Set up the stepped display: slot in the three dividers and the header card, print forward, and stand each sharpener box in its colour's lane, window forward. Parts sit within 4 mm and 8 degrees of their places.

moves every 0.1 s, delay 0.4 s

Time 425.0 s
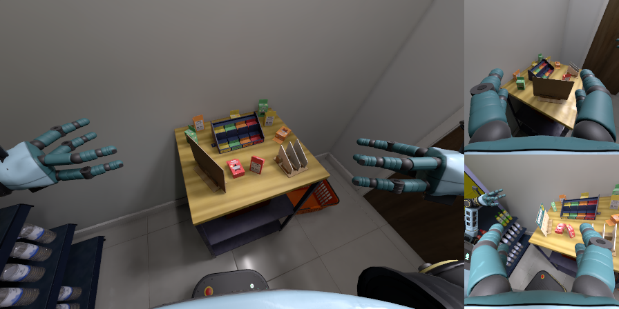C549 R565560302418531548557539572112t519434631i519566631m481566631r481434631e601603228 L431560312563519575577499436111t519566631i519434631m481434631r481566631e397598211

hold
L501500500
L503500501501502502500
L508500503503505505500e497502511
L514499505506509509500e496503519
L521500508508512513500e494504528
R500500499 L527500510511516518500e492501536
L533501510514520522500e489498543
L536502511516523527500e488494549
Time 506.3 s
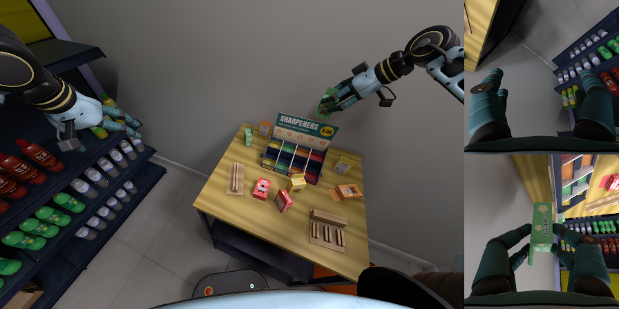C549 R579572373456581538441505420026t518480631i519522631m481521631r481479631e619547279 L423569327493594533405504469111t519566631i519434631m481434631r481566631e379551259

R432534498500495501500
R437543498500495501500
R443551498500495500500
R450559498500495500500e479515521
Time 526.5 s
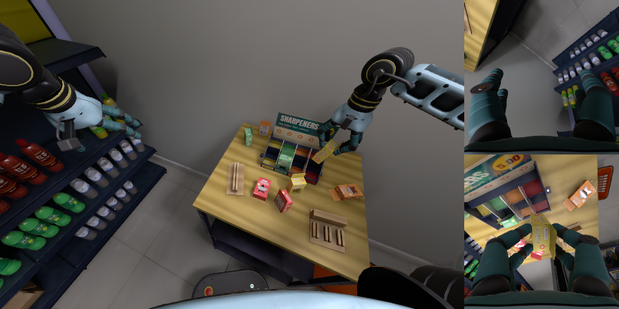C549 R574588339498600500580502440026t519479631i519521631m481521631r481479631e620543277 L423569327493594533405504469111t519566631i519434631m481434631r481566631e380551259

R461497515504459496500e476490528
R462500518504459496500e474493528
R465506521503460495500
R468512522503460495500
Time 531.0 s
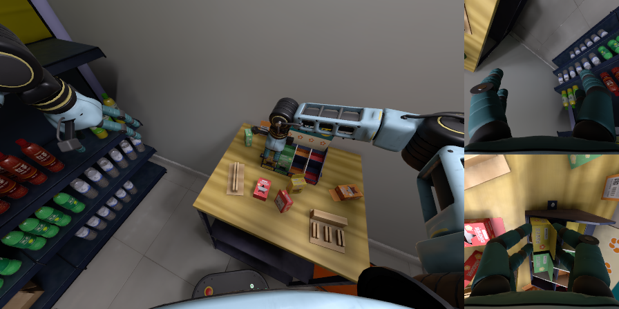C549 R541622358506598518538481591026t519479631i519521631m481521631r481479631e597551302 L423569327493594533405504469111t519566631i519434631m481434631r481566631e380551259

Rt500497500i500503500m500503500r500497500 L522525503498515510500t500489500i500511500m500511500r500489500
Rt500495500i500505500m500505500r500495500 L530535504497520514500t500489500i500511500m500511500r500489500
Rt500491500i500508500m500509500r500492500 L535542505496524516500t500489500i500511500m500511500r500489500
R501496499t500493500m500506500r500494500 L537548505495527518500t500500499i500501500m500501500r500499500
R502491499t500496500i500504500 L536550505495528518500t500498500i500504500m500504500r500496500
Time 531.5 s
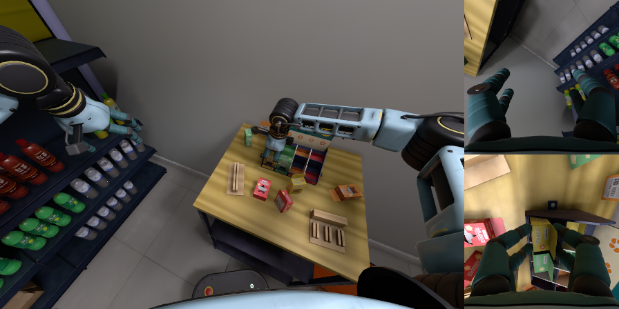C549 R541622358506598518538481591028t519478631i519523632m481522631r481478631e597551302 L426573328492594533403500476092t519554631i519445631m481445631r481555631e380552260

R504482500501502501500 L531547503495526517500t500496500i500504500m500504500r500496500
R506473500501505503500 L524541502495522514500t500495500i500504499m500504499r500496499
R512462500502510505500 L516531501496516511500t500499500i500499500m500499500r500501500
R518454500503516508500 L510522500498511507500t500497500i500504500m500504500r500496500
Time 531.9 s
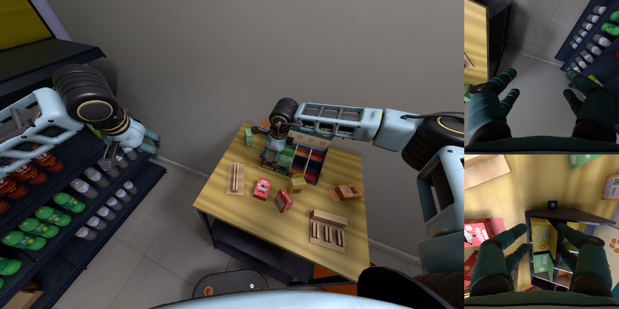C549 R541622358506598518537481591044t519470631i519530632m481529631r481471631e596551302 L437587330483593532402481503075t519545631i519454632m481454632r481546631e385556268

R527448500504522511500 L505512499499506504500t500499500i500501500m500501500r500499500
R534447500504528515500e530486472 Lt500497500i500504500m500505500r500495500
R541448500504531517500 Lt500501500i500501500m500501500r500499500
R545450501503532518500 Lt500501500
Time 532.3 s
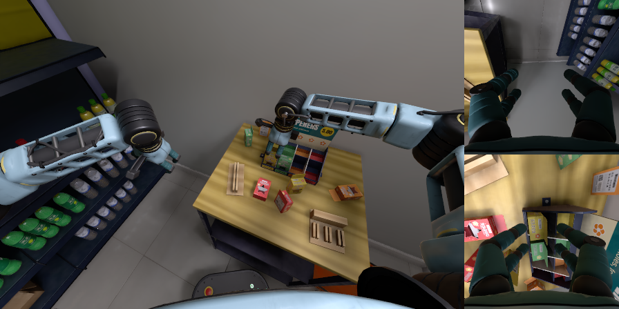C549 R543613358504598519544481588045t519470631i519530632m481530631r481470631e599548300 L444600331476592531410467527068t519541631i519457631m481457631r481543631e391561275

R549453501502532518500
R551455502501532519500
R552457503501532519500
R553459503500532519500
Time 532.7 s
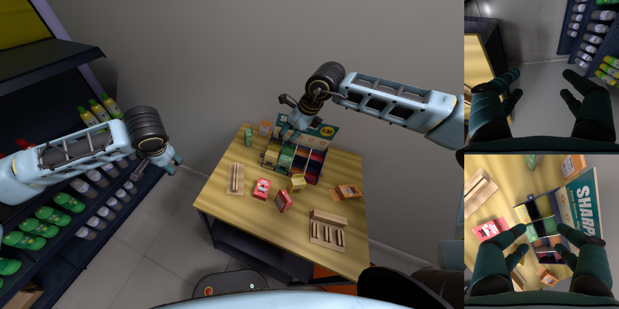C549 R554595359494597524571487569045t519470631i519530632m481530631r481470631e609544292 L445602331475591532412465531064t519540631i519460631m481460631r481540631e392562277

R553463504499531519500
R552468505498529519500
R546477505498525517500
R538485505498521514500
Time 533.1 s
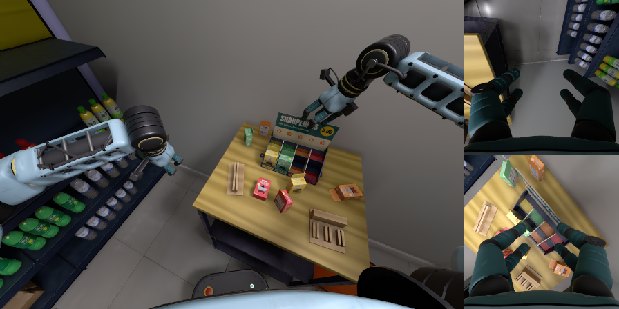C549 R573579361482594530594507534045t519470631i519530632m481530631r481470631e619543278 L445602331475591532412465531064t519540631i519460631m481460631r481540631e392562277

R526492503499515510500
R515497501499509506500
R506499500
hold
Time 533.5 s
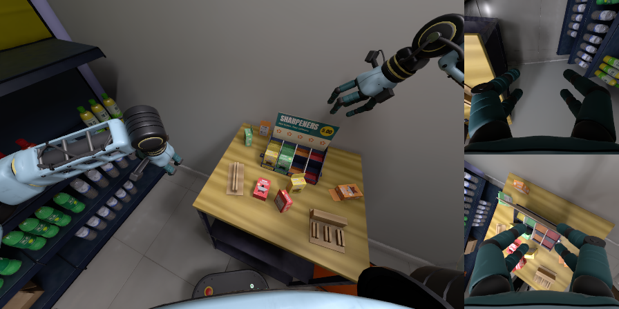C549 R588570363473590535596527505045t519470631i519530632m481530631r481470631e622544273 L445602331475591532412465531064t519540631i519460631m481460631r481540631e392562277

R500500499500501500500
R499500499
hold
hold
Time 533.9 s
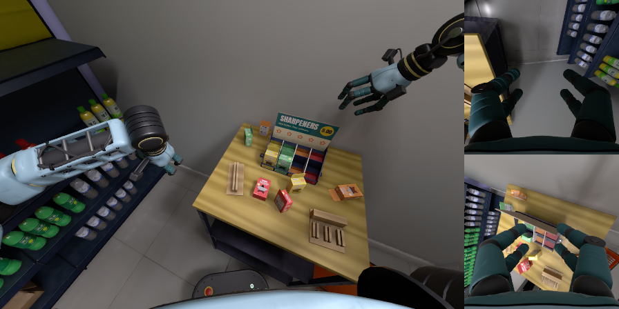C549 R593570364470588536594533497045t519470631i519530632m481530631r481470631e622544272 L445602331475591532412465531064t519540631i519460631m481460631r481540631e392562277

hold
hold
R498499498 L498500499
R497499498
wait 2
R499499499
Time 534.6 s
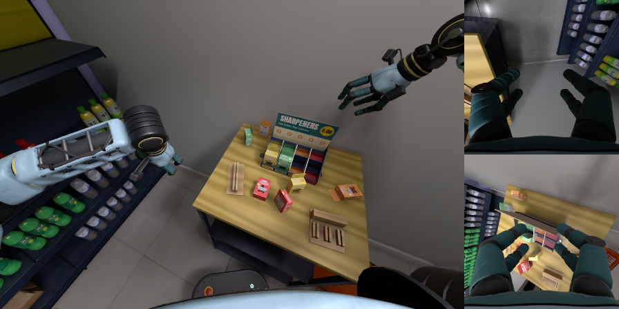C549 R592570364471588536594533496045t519470631i519530632m481530631r481470631e622544272 L445602331475591532412465531064t519540631i519460631m481460631r481540631e392562277

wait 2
B500500498
B500501492
B500502482
B500503471
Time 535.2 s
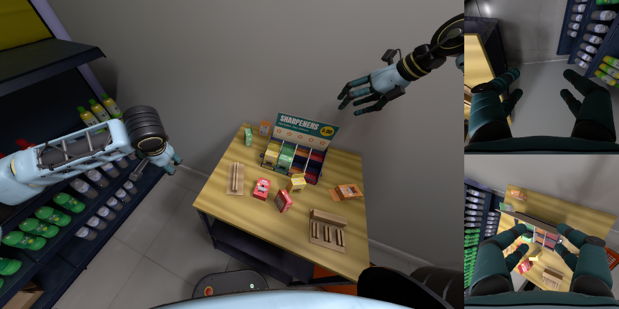C549 R592570364471588536594533496045t519470631i519530632m481530631r481470631e622544272 L445602331475591532412465531064t519540631i519460631m481460631r481540631e392562276

B500504462
B500505453
B500506445
B501507438
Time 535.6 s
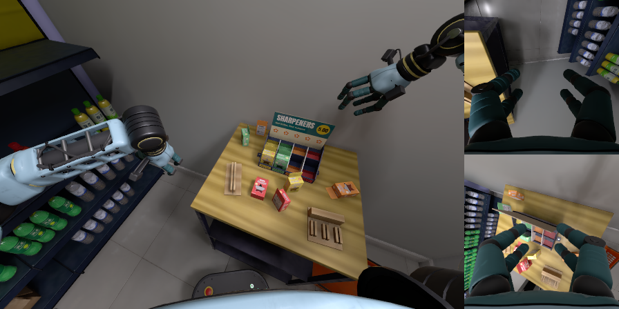C549 R592570364471588536594533496045t519470631i519530632m481530631r481470631e622544272 L445602331475591532412465531064t519540631i519460631m481460631r481540631e392562276

B501508431
B501508425
B500508421
B500509418
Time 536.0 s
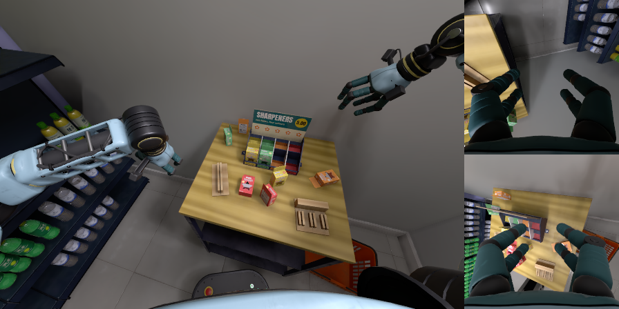C549 R592570364471588536594533496045t519470631i519530632m481530631r481470631e622544272 L445602331475591532412465531064t519540631i519460631m481460631r481540631e392562277

B501509415
B501509414
B501509414
B500509415
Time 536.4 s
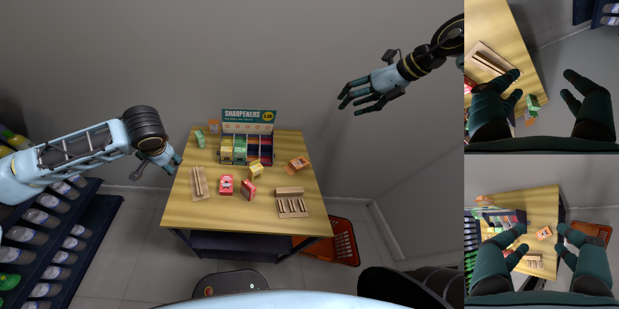C549 R592570364471588536594533496045t519470631i519530632m481530631r481470631e621544275 L445602331475591532412465531064t519540631i519460631m481460631r481540631e391562273

B501509417
B501509422
B501508427
B500507432
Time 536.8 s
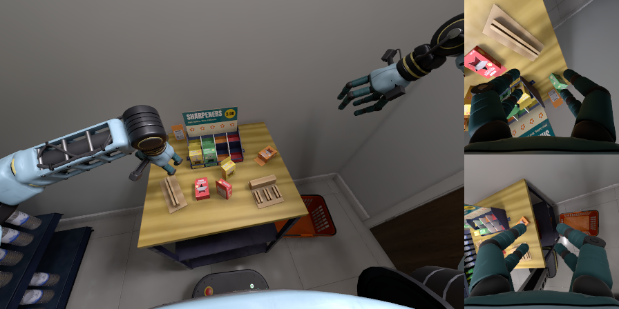C549 R592570364471588536594533496045t519470631i519530632m481530631r481470631e622544272 L445602331475591532412465531064t519540631i519460631m481460631r481540631e392562276

B500506438
B500506446
B500505455
B500504464
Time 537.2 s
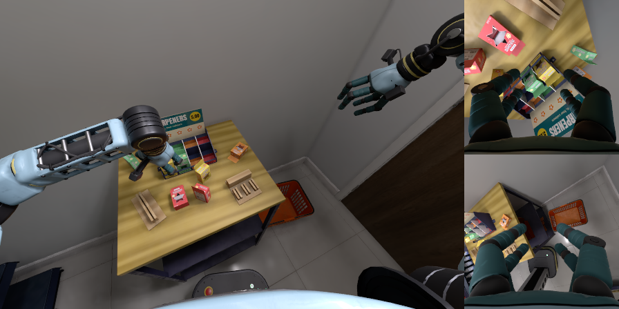C549 R592570364471588536594533496045t519470631i519530632m481530631r481470631e621544275 L445602331475591532412465531064t519540631i519460631m481460631r481540631e391562274

B500503473
B500502483
hold
hold
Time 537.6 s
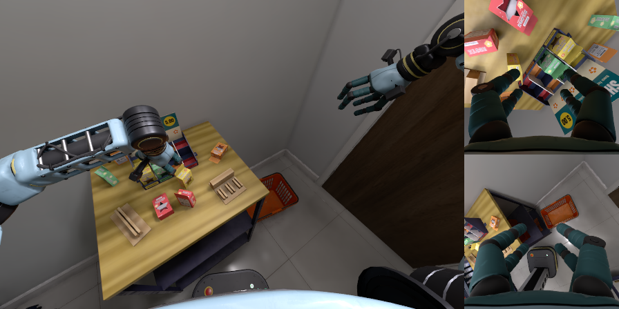C549 R592570364471588536594533496045t519470631i519530632m481530631r481470631e622544272 L445602331475591532412465531064t519540631i519460631m481460631r481540631e392562277

hold
L503503500 B500500499
L507507501
L512511502
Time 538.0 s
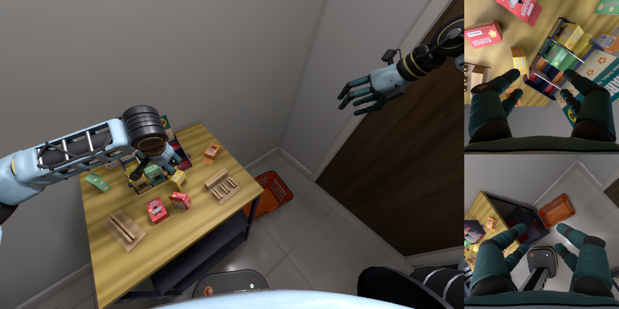C549 R592570364471588536594533496045t519470631i519530632m481530631r481470631e622544272 L445602331475591532412465531064t519540631i519460631m481460631r481540631e392562277

L514513502
L514513502501500500500
L511511501
L506507500
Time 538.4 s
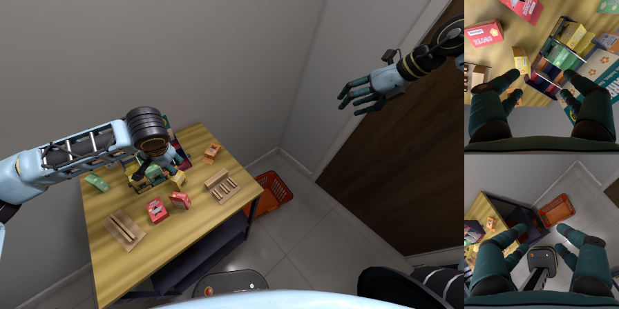C549 R592570364471588536594533496045t519470631i519530632m481530631r481470631e622544272 L446603331475591532412465531064t519540631i519460631m481460631r481540631e393562277

hold
L500501499
hold
hold
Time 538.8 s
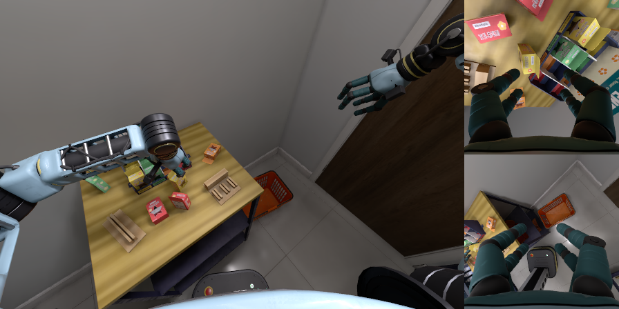C549 R592570364471588536594533496045t519470631i519530632m481530631r481470631e622544272 L451608332474591532412464530064t519540631i519460631m481460631r481540631e396565280

L500505499t500495500i500505500m500505500r500495500
L500511499
L499522499t500495500i500505500m500505500r500495500
L499530499t500495500i500505500m500505500r500495500
L499534498t500495500i500505500m500505500r500495500
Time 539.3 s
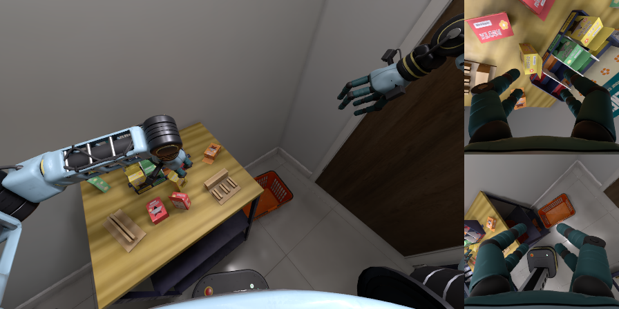C549 R592570364471588536594533496045t519470631i519530632m481530631r481470631e622544272 L451608332475591532412465531063t519539631i519460631m481461631r481539631e397565280

L499532498t500495500i500505500m500505500r500495500
L499524498t500495500i500505500m500505500r500495500
L499515499t500495500i500505500m500505500r500495500
L500507499t500495500i500505500m500505500r500495500
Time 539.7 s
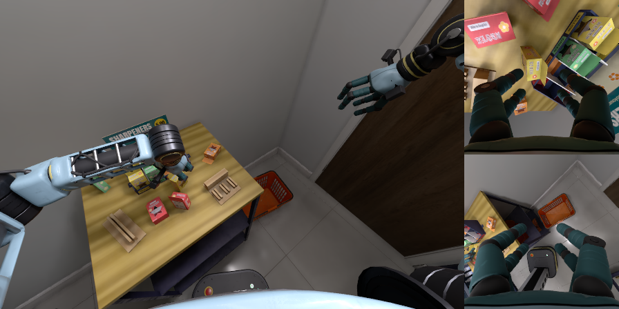C549 R592570364471588536594533496045t519470631i519530632m481530631r481470631e622544272 L451617333475591532412465530050t519533631i519466631m481467631r481533631e397568279

Lt500495500i500506500m500506500r500494500
Lt500495500i500506500m500506500r500494500
Lt500495500i500506500m500506500r500494500
Lt500495500i500506500m500506500r500494500
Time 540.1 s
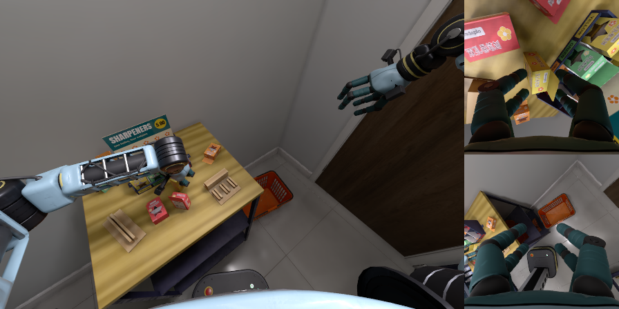C549 R592570364471588536594533496045t519470631i519530632m481530631r481470631e622544272 L451623332475591532412465530040t519527631i519471631m481471631r481529631e397571279

Lt500499499i500503499m500502499r500498499
Lt500498499i500505498m500505498r500496498
hold
L499499499i500504499m500504499r500496499
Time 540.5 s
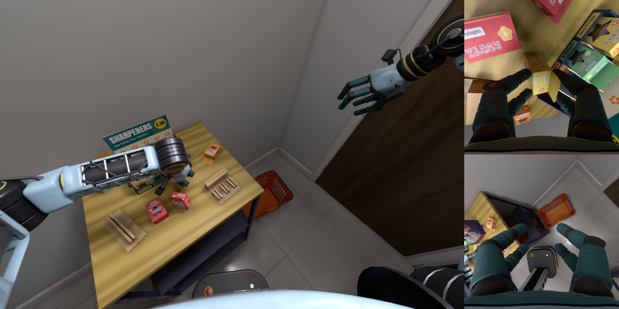C549 R592570364471588536594533496045t519470631i519530632m481530631r481470631e622544272 L451624333475591532412465531029t519522631i519477632m481477632r481523632e397571279

L499496499
L497488499
L495478499
L489466499
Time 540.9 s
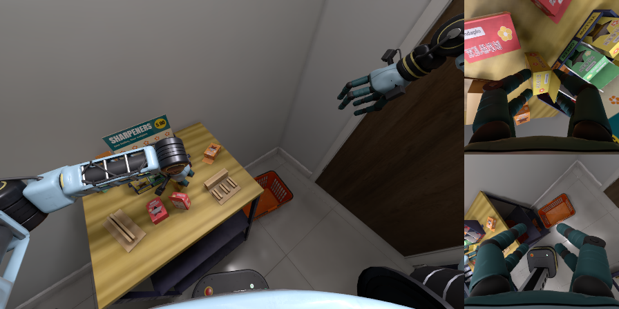C549 R592570364471588536594533496045t519470631i519530632m481530631r481470631e622544272 L451624333475591532412465531028t519522631i519478631m481478631r481522631e397571279

L481455500500502499500
L470450502500505500500
L460449504500509500500
L453454505500513501500
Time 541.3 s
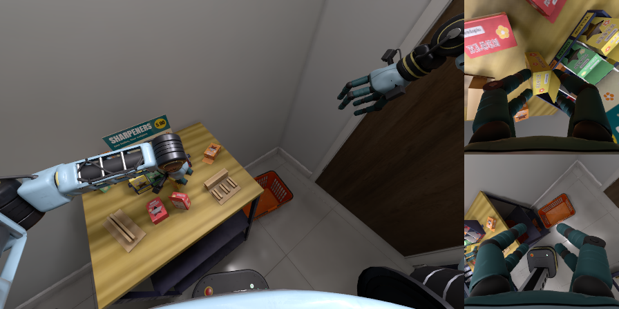C549 R592570364471588536594533496045t519470631i519530632m481530631r481470631e622544272 L450618333475591533412465530028t519522631i519477631m481478631r481522631e396569278

L448460507500516501500
L446469509500519501500
L443477511501520501500
L443487512502521502500
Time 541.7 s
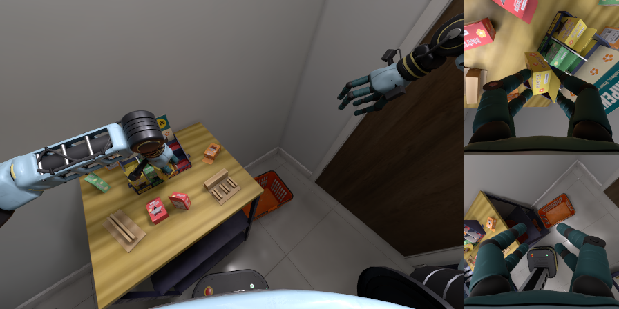C549 R592570364471588536594533496045t519470631i519530632m481530631r481470631e622544272 L441604334477591534414465536028t519522631i519477631m481478631r481522631e391563274

L444497513502521502500
L452505512502519502500
L463511509502515502500
L475512506502511502500
